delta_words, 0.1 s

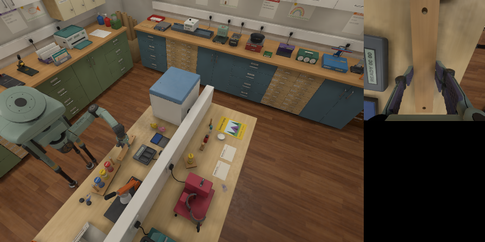R -464 1338 826, 1 100 0, -96 1 29, 47. Base. Camera 1384, 1 77 64, 100 -1 0

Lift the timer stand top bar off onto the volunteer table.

R down 21 tipleft 1 close 13 B500500500
